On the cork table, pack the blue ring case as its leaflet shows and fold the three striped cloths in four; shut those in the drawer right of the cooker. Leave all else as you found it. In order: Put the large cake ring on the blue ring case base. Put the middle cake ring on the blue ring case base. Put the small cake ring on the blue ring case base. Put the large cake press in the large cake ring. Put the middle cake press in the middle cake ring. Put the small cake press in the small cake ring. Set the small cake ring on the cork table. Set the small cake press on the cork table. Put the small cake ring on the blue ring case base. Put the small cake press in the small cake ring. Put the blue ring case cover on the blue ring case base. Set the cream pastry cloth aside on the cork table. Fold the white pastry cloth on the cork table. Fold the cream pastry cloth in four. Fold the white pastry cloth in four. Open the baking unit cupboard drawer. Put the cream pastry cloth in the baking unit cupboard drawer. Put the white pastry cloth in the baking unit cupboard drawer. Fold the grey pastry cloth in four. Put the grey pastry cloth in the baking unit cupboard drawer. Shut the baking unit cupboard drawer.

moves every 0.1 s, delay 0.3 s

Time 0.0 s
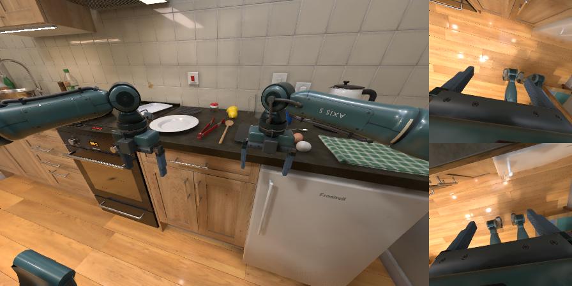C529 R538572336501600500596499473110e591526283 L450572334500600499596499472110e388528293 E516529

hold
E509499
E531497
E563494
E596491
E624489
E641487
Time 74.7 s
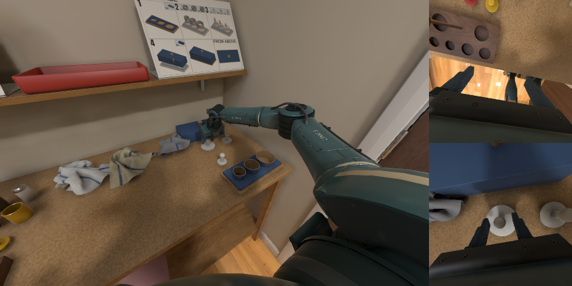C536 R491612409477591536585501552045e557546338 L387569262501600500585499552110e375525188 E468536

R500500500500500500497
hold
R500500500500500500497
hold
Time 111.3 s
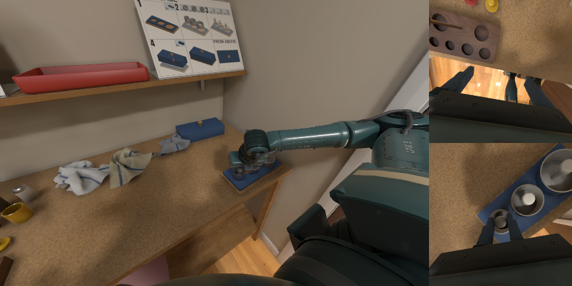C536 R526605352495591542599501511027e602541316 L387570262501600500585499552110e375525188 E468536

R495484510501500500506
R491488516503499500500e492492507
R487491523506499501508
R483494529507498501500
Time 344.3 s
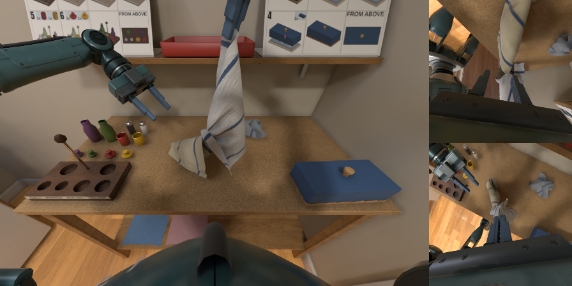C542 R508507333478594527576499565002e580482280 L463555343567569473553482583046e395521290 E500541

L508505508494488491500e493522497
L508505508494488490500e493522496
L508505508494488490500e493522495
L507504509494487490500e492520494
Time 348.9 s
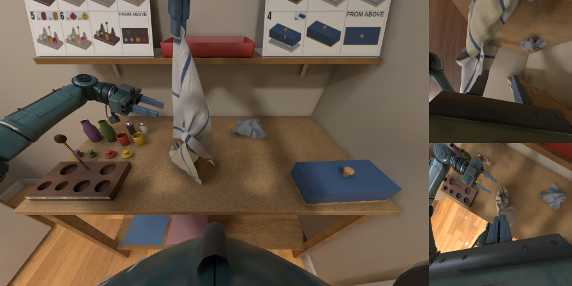C542 R483507338476594526574500568002e555483285 L457560358594534497503500600049e389551287 E500541

hold
hold
hold
hold
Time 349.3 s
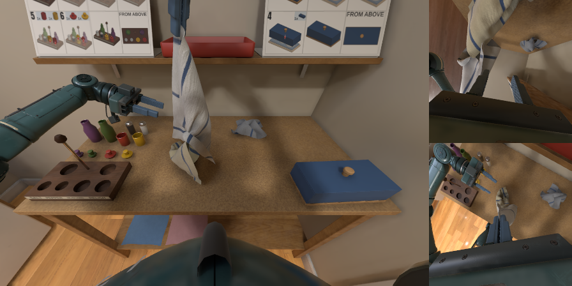C542 R483507338476594526574500568002e555483285 L457560358594534497503500600049e389551287 E500541

hold
hold
hold
hold
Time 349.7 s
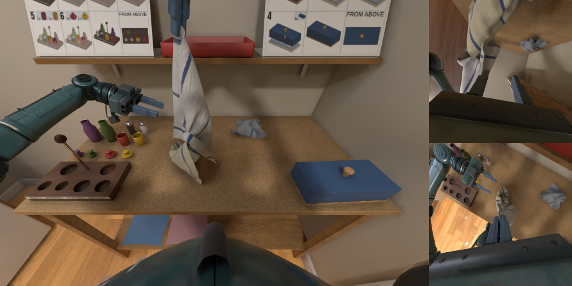C542 R483507338476594526574500568002e555483285 L456560358594534497503500600049e389551287 E500541

hold
hold
hold
hold
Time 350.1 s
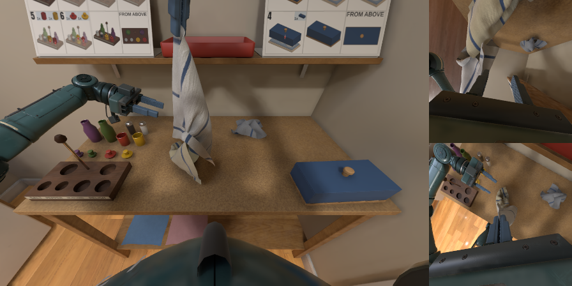C542 R483507338476594526574500568002e555483285 L456560358594534497503500600049e389551287 E500541

hold
hold
hold
hold
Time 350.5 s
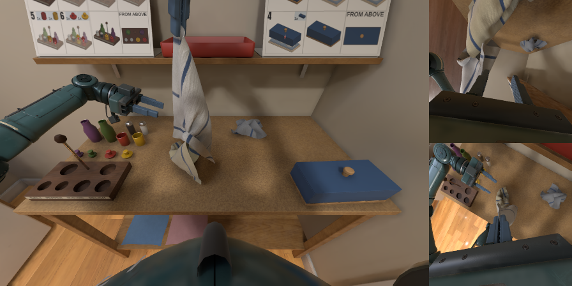C542 R483507338476594526574500568002e555483285 L457560358594534497503500600049e389551287 E500541

hold
hold
hold
hold
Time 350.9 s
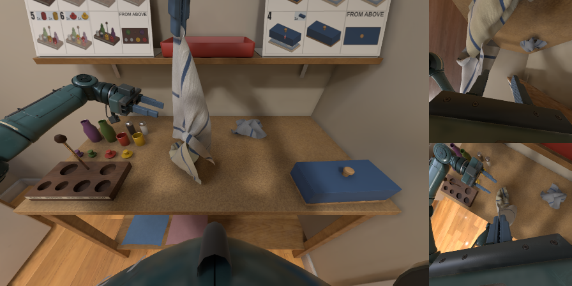C542 R483507338476594526574500568002e555483285 L457560358594534497503500600049e389551287 E500541

hold
L503503495
L506507489
L508509487500499500500
L507508487500499500497
L508508487500499501500
L508508487
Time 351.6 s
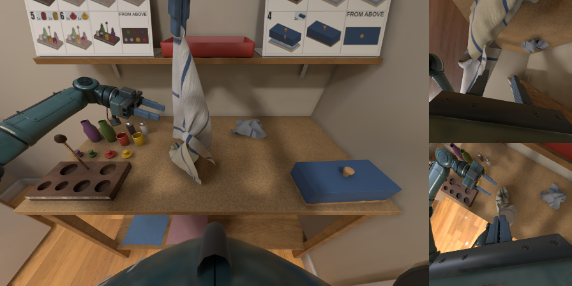C542 R483507338476594526574500568002e555483285 L459562355594534497503500600049e387552284 E500541

L508509487500499500500
L507508487
L508507488500499500500
L508507490500499500497
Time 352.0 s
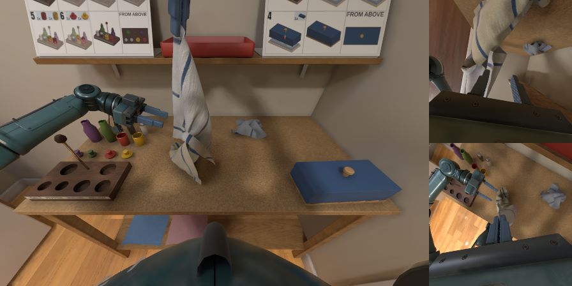C542 R483507338476594525574500568002e555483285 L462566350594535498502500600046e384554281 E500541

L509507493
L510506496e500499500
L511505498
L511504500
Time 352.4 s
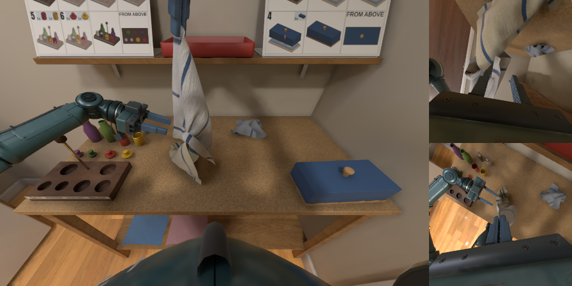C542 R483507338476594526574500568002e555483285 L466569345594534500500500600043e381555277 E500541

L510504501
L510504500500500500497
L510504500
L509503500
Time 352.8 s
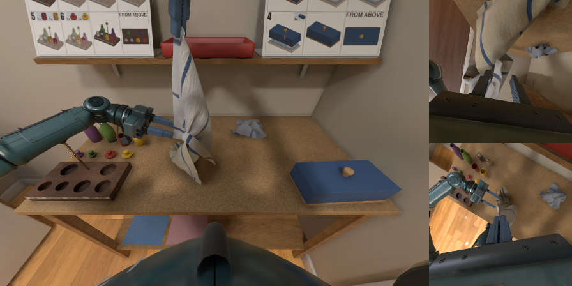C542 R483507338476594526574500568002e555483285 L470571344594534500500500600043e382555278 E500541

L506502500
L504501500
hold
hold
